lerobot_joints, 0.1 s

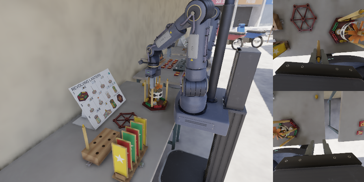R joints 14 -4 2 106 -21 74 -7, 340 -351 1148, 0 -1 -100, 0 -100 1, 28. L joints -76 15 -57 126 -9 53 14, 310 132 1061, 0 1 -100, -18 -98 -1, 13. Torso joints 585. Base. Camera 8 988 1460, 40 -81 -43, -90 -43 -2
{"right_j1.pos": 13.6, "right_j2.pos": -3.5, "right_j3.pos": 1.8, "right_j4.pos": 105.6, "right_j5.pos": -20.6, "right_j6.pos": 74.4, "right_j7.pos": -6.9, "right_grip.pos": 25, "left_j1.pos": -76.2, "left_j2.pos": 15.1, "left_j3.pos": -57.1, "left_j4.pos": 125.5, "left_j5.pos": -8.5, "left_j6.pos": 53.2, "left_j7.pos": 14.3, "left_grip.pos": 12, "t1.pos": 584.9, "forward.pos": 0.0, "left.pos": 0.0, "turn_left.pos": 0.0}

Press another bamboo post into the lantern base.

{"right_j1.pos": 13.6, "right_j2.pos": -3.5, "right_j3.pos": 1.8, "right_j4.pos": 105.6, "right_j5.pos": -20.5, "right_j6.pos": 74.4, "right_j7.pos": -7.0, "right_grip.pos": 25, "left_j1.pos": -78.0, "left_j2.pos": 21.6, "left_j3.pos": -51.5, "left_j4.pos": 125.6, "left_j5.pos": -1.7, "left_j6.pos": 49.8, "left_j7.pos": 16.4, "left_grip.pos": 0, "t1.pos": 585.1, "forward.pos": 0.1, "left.pos": -0.1, "turn_left.pos": 0.0}
